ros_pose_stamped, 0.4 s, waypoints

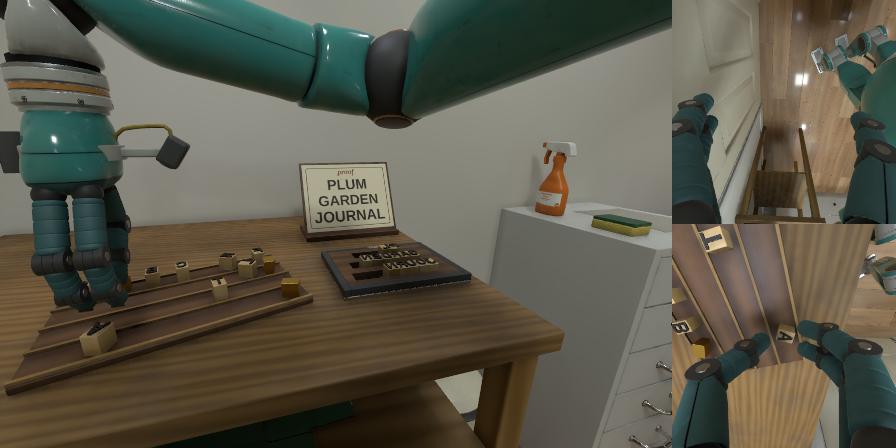R 489 -93 76, 0 0 -100, -91 42 -1, 26, tips 0 -22 146, 12 21 147, -12 21 147. L 194 339 275, 1 1 -100, -50 -87 -1, 126, tips 0 75 145, 12 -74 147, -12 -74 147. Base. Head -46 16. Camera 169 -67 200, 67 -69 -27, -72 -70 0
right_pose: {position: {x: 0.4893, y: -0.0925, z: 0.0764}, orientation: {x: -0.537, y: 0.844, z: -0.002, w: 0.002}}
right_gripper: {position: 0.0257}
right_thumb: {thumb_x: 0.0000, thumb_y: -0.0220, thumb_z: 0.1456}
right_index: {index_x: 0.0115, index_y: 0.0209, index_z: 0.1470}
right_middle: {middle_x: -0.0115, middle_y: 0.0206, middle_z: 0.1466}
left_pose: {position: {x: 0.1936, y: 0.3394, z: 0.2752}, orientation: {x: -0.966, y: 0.260, z: -0.003, w: 0.004}}
left_gripper: {position: 0.1261}
left_thumb: {thumb_x: 0.0000, thumb_y: 0.0751, thumb_z: 0.1454}
left_index: {index_x: 0.0115, index_y: -0.0741, index_z: 0.1465}
left_middle: {middle_x: -0.0115, middle_y: -0.0741, middle_z: 0.1465}
base: {forward: 0.0000, left: 0.0000, turn_left: 0.000}
head: {pan: -0.799, tilt: 0.276}

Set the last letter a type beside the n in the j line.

right_pose: {position: {x: 0.4923, y: -0.0816, z: 0.0606}, orientation: {x: -0.536, y: 0.845, z: -0.001, w: 0.004}}
right_gripper: {position: 0.0252}
right_thumb: {thumb_x: 0.0000, thumb_y: -0.0217, thumb_z: 0.1456}
right_index: {index_x: 0.0115, index_y: 0.0208, index_z: 0.1470}
right_middle: {middle_x: -0.0115, middle_y: 0.0201, middle_z: 0.1467}
left_pose: {position: {x: 0.1935, y: 0.3391, z: 0.2752}, orientation: {x: -0.967, y: 0.253, z: -0.003, w: 0.002}}
base: {forward: -0.0001, left: -0.0001, turn_left: 0.000}
